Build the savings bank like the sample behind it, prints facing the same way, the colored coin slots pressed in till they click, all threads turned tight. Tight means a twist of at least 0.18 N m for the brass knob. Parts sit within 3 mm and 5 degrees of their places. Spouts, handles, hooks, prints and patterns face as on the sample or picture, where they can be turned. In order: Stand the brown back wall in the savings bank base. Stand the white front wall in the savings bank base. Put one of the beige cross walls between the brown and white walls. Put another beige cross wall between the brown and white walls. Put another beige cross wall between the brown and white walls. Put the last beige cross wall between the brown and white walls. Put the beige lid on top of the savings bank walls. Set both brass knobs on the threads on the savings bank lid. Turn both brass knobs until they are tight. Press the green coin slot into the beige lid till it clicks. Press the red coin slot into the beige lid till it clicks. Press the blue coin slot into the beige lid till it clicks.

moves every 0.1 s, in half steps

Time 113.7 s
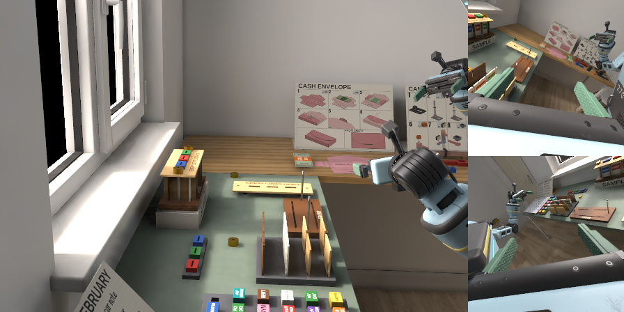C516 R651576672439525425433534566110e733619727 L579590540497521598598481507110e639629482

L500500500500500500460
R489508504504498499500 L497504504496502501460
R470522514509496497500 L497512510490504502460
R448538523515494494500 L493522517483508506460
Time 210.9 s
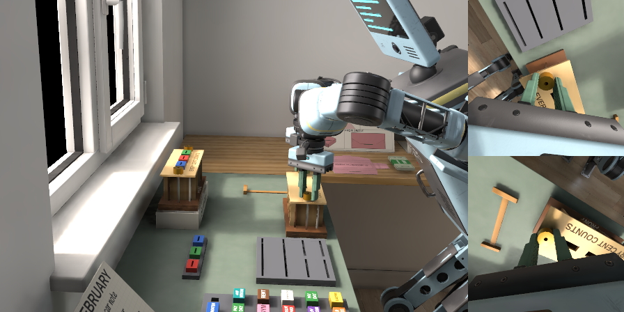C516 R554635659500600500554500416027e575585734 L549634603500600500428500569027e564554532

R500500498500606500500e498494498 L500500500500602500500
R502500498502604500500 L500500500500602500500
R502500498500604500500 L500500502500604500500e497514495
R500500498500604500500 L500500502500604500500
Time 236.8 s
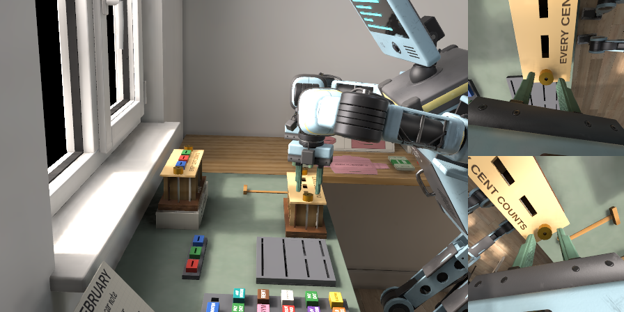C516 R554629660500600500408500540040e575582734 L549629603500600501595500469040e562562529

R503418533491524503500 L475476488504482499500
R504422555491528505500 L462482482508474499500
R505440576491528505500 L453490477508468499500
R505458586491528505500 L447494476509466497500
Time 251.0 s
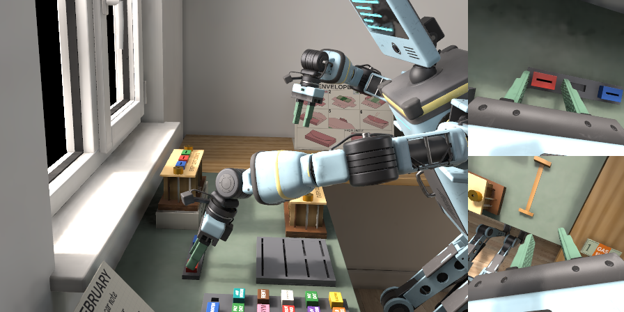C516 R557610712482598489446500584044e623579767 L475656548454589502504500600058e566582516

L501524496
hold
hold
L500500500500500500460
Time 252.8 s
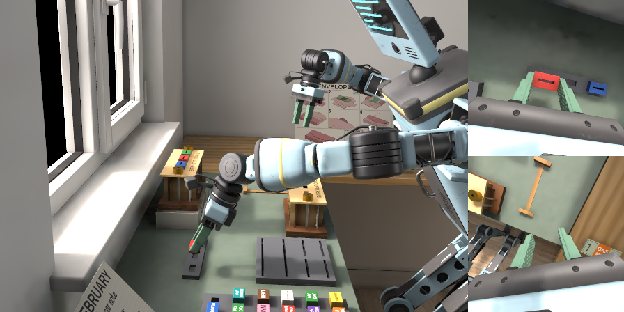C516 R557610712482598489446500584044e623579767 L477644550454589502504499600043e568577514

Re502496502 L540416542498500498500e513446492
L549430554e511458496
L557446563e510464498
L563460568500500500500e508466501
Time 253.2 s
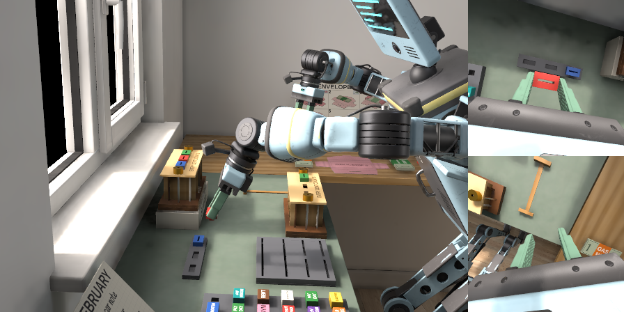C516 R557611712483598489446500584044e623579767 L488628562455589502504500600043e571567512

L566474573
L569486577
L571496577
L569496577
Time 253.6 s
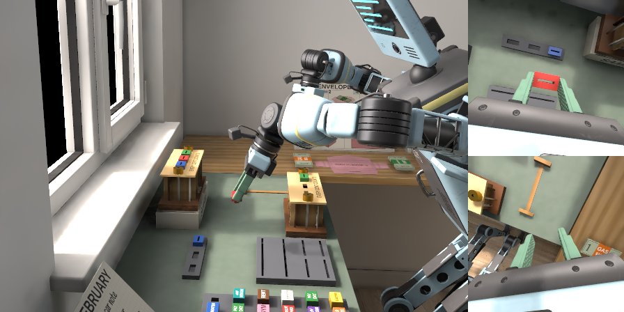C516 R557610712482598489446500584044e623579767 L502624578454589502504500600043e570562515

L569498577e485480532
L569500577500502500500e482480542
L569502577e481480544
L569502577
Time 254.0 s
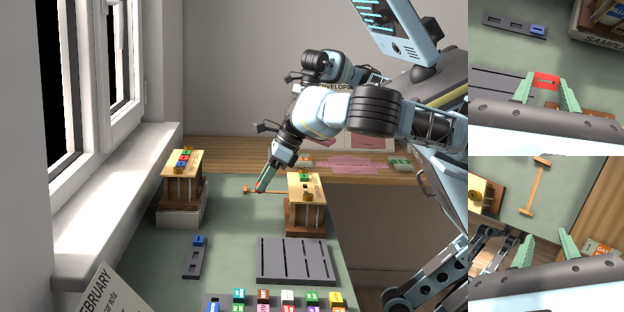C516 R557610712482598489446500584044e623579767 L518624595454589502505500600043e566558524

L569500577
L571502577
L571504577e479484572
L569504577e482482578
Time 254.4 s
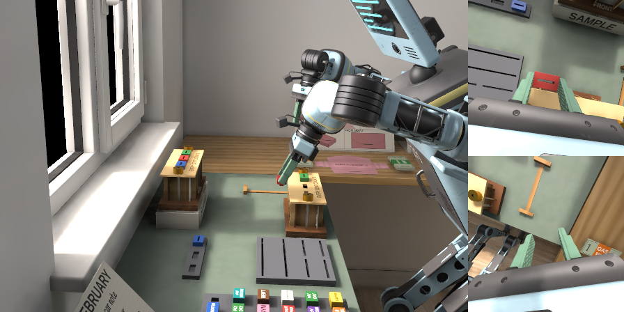C516 R557610712482598489447500584044e623579767 L533624612454589502505500600043e562555538

L568506575
L566512573
L561518566
L544524547
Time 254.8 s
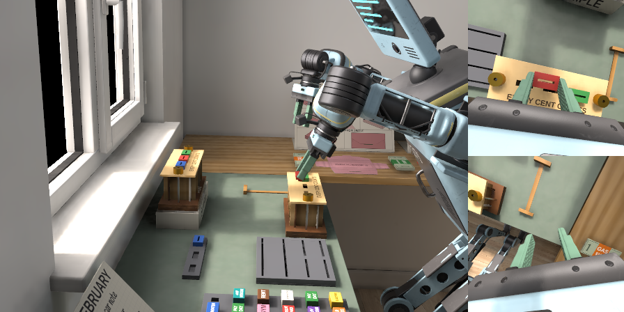C516 R557610712482598489446500584044e623579767 L547627628454589502504500600043e558554556

L524524528502502498500
L508516511
L502506502
hold
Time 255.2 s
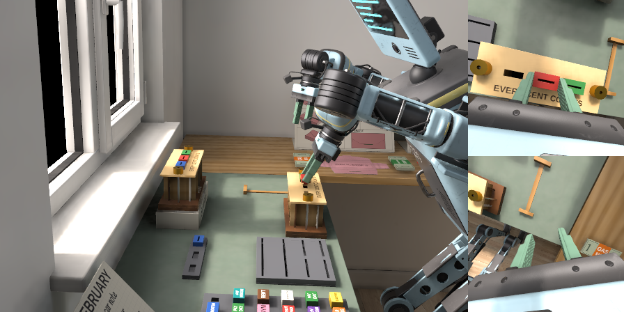C516 R557610712482598489446500584044e623579767 L550630632455589503505499600043e558556560

hold
L500504498
L501508496
L500512498
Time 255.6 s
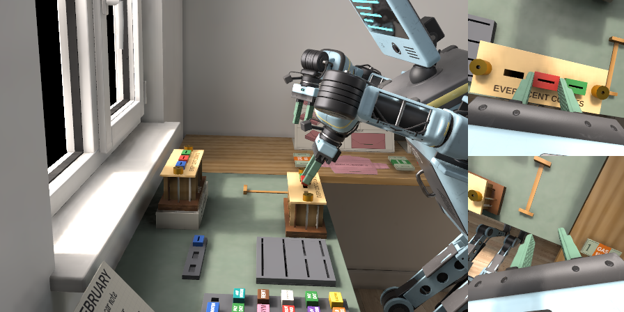C516 R557610712482598489446500584044e623579767 L550631631455589503505499600043e557557560

L500514500
L500514500e501500508
L500514500e501500508
hold
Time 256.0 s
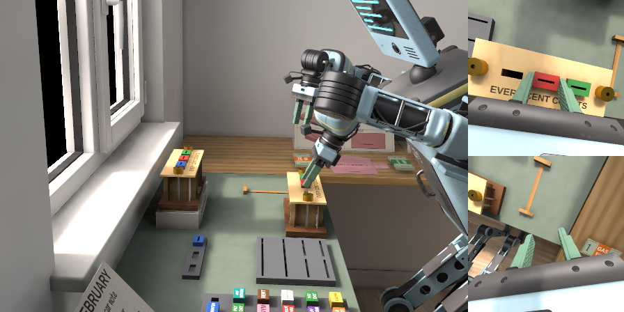C516 R557610712482598489447500584044e623579767 L550634631455589503505500600043e557557561

L500504500500500500500
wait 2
L500512500
L500518500
L500526500
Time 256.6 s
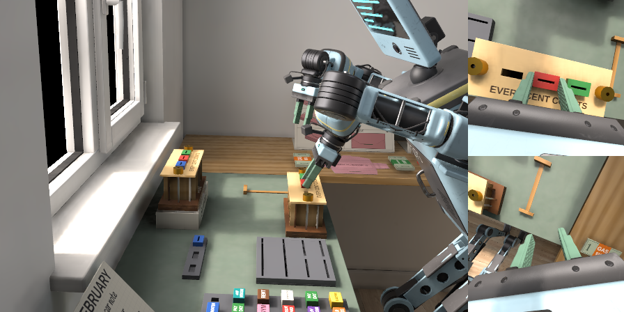C516 R558610712482598489446500584044e623579767 L550634631453588503505499600043e557558561

L500532500
L500532500
L500530500
L500522500
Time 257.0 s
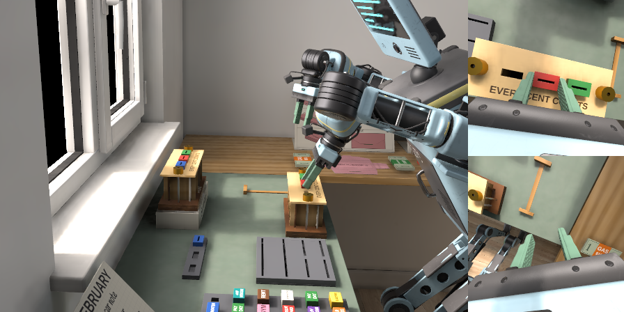C516 R558610712482598489446500584044e623579767 L550634631453588503505500600043e557558561

L500514500
L500504500
L500498500
L500496500
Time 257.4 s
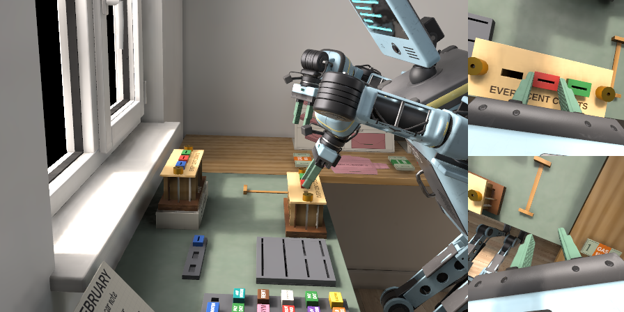C516 R557610712482598489447500584044e623579767 L550634631454589503505500600043e557558561

hold
R500500500 L502496500
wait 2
L502498500
L502500500498500498510
hold
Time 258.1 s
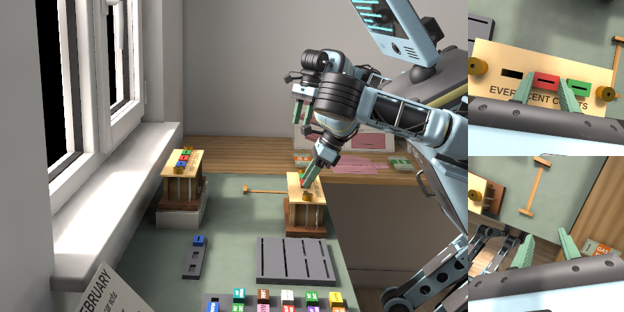C516 R557610712482598489446500584044e623579767 L550634631454589503505500600043e557558561

hold
L500502500500500500500
L500498500
L496482497
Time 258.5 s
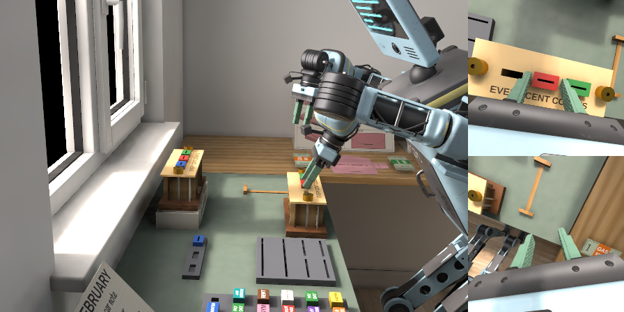C516 R557610712482598489446500584044e623579767 L550634631455589502505500600053e557558561

L489466492
L471466479
L450474466e509486455
L428480455e509492441
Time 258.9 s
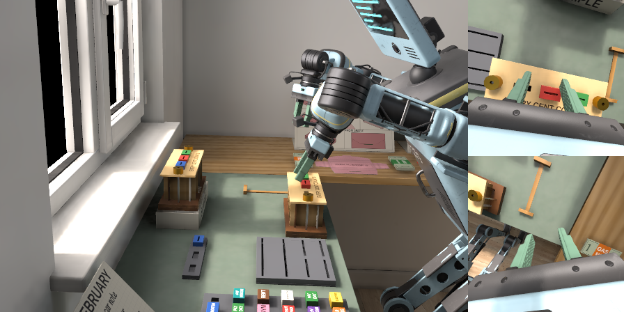C516 R557610712482598489446500584044e623579767 L542627626455589502505500600053e558555554

L415486445e508504430
L410492440e510508435
L408496440500500500505
L406496441
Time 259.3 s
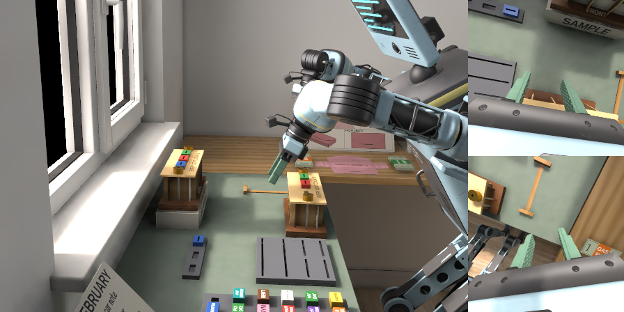C516 R557610712482598489446500584044e623579767 L522625613455589503505500600058e560556540

L408498442
L408500442
L408502442500502502500e504518474
L408510442e503514482
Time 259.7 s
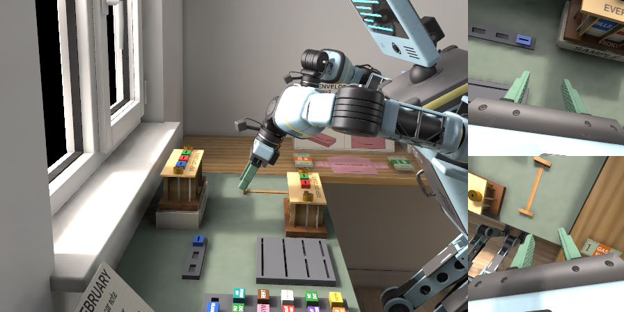C516 R557610712482598489446500584044e623579767 L505625601455589503506500600058e561561532

L410518442e498524490
L413534445e492534497
L419550449
L432566457
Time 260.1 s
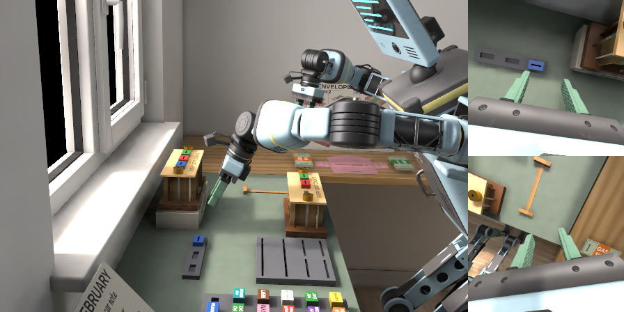C516 R557610712482598489446500584044e623579767 L484634588454589503506500600058e560567531

L446580466
L465572479
L481556491
L494530499
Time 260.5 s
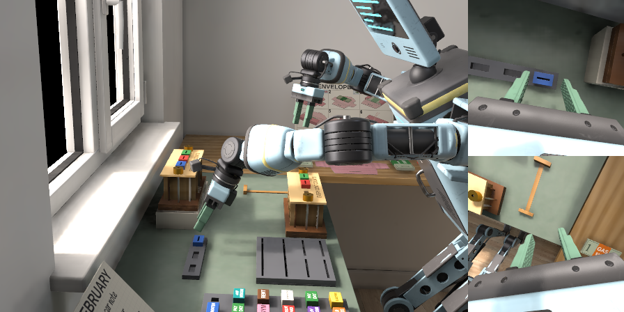C516 R557610712482598489446500584044e623579767 L477648583454589502506500600058e558577534

L500510500
hold
hold
L500512500
L498524500500498500500
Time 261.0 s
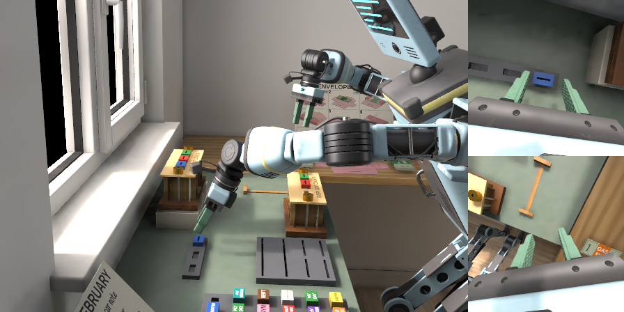C516 R557610712482598489446500584044e623579767 L477649583454589503506500600058e558578534

L498534500
L498534500500498498500
L498532500
L498526500502498500500
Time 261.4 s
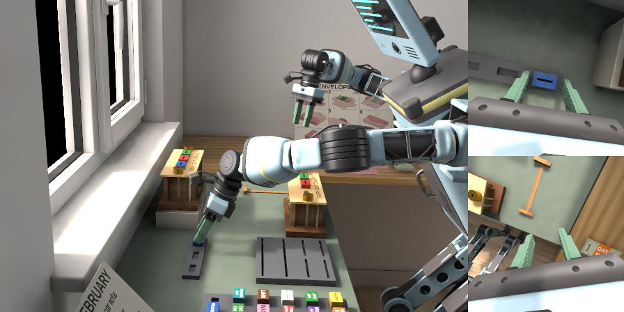C516 R557610712482598489446500584044e623579767 L477655583455589502504500600058e557582536

L498514500
hold
hold
L500500500500500500460
L500502500500500500460
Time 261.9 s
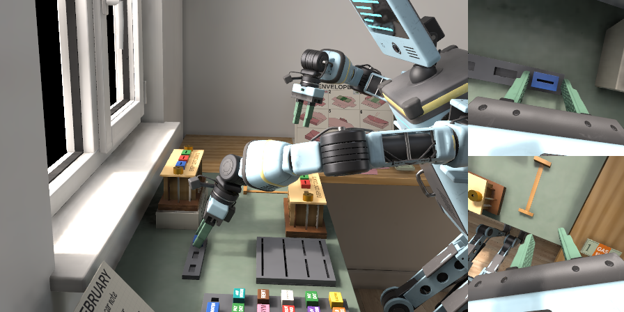C516 R557610712482598489446500584044e623579767 L476658583454589502504500600057e557584536

L500502500500500500460
L500500500500500500460
L500500500500500500490
L500500500500500500490
L500500500500500500490
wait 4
L502478500
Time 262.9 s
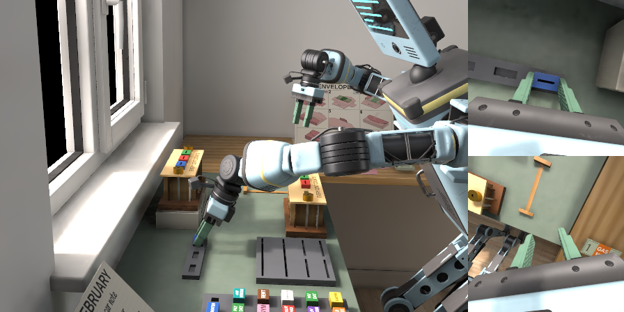C516 R557610712482598489446500584044e623579767 L476658583454589502504499600043e557584536

L506452503e503466492
L515424506
L527410510
L542408516498502500500
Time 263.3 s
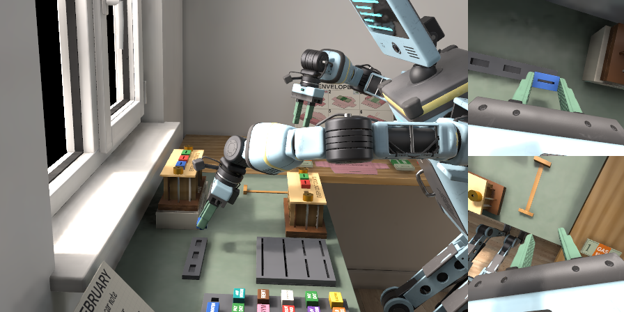C516 R557610712482598489446500584044e623579767 L479646584454589502504499600043e559575532

L555416524
L570430531e516446484
L580444536
L587462539
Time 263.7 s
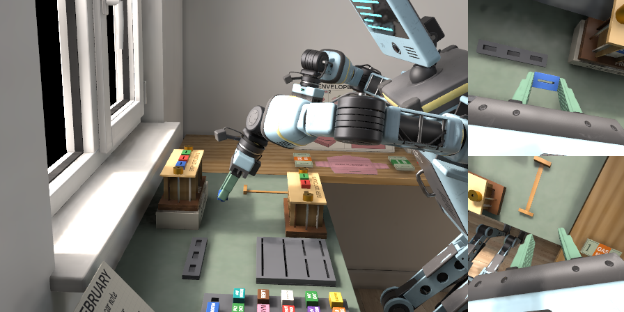C516 R557610712482598489446500584044e623579767 L492629590454589502505500600043e562563528

L593476542
L597488543
L597496543e502478510
L597502543e499478518
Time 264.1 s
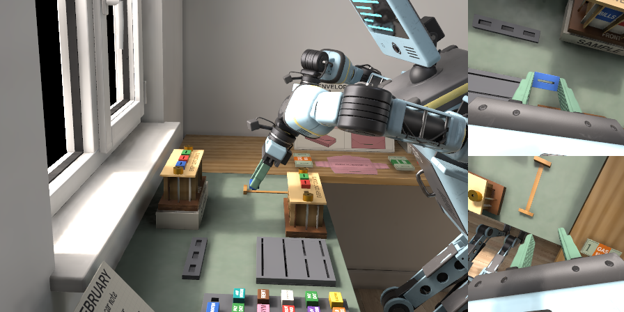C516 R557610712482598489446500584044e623579767 L515624600454589502505500600043e564558528

L598502545e496478526
L596504545e493482535
L595508542
L591514542500502498500
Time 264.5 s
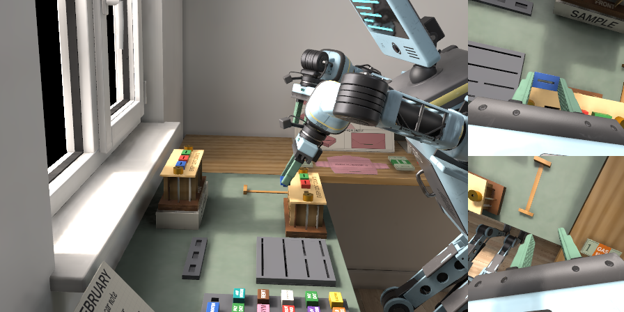C516 R557610712482598489446500584044e623579767 L536625610454589502505500600043e562554536

L583518539
L559524527e488502541
L534524515500500500500e492502529
L515516506
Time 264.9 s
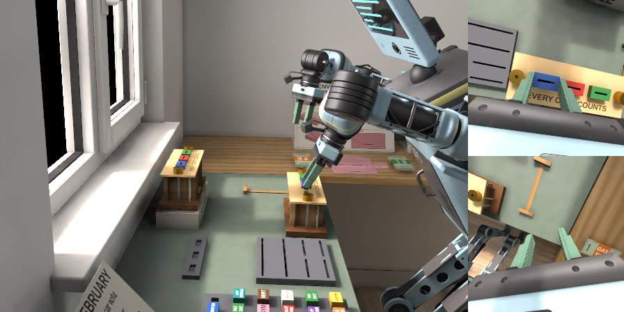C516 R557610712482598489446500584044e623579767 L549629616455589503505500600043e560555544

hold
hold
hold
L498506500
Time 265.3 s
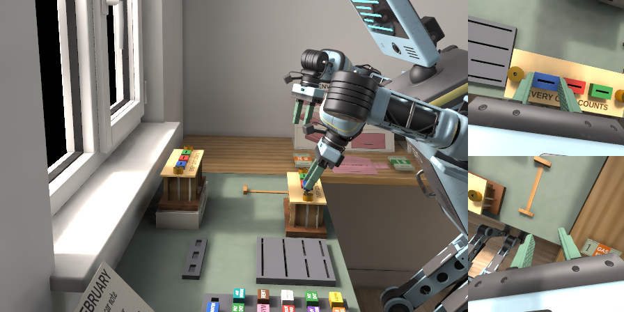C516 R557610712482598489446500584044e623579767 L550630617455589503505500600043e560555545

L496510497
L496514497
L498514500
L500514502
